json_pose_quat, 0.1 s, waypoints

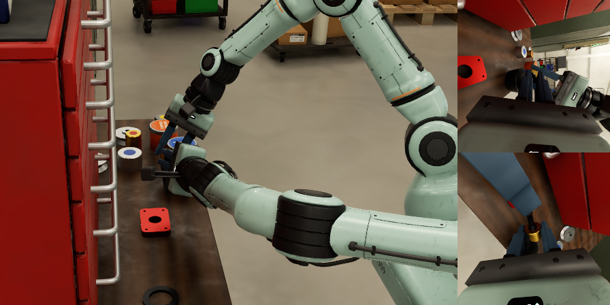R 396 -454 127, 48 1 -88, 85 -25 46, 31. L 402 -395 147, 27 -93 -23, -28 -31 91, 11. Camera 509 815 794, -17 -87 -46, -98 17 5
{"right": {"position": [0.396, -0.454, 0.127], "rotation": [0.147, 0.766, 0.594, 0.197], "gripper": 0.031}, "left": {"position": [0.402, -0.395, 0.147], "rotation": [0.586, 0.785, -0.032, 0.197], "gripper": 0.011}}

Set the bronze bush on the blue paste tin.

{"right": {"position": [0.394, -0.464, 0.129], "rotation": [0.144, 0.772, 0.585, 0.204], "gripper": 0.000}, "left": {"position": [0.401, -0.369, 0.158], "rotation": [0.568, 0.791, -0.062, 0.219], "gripper": 0.000}}
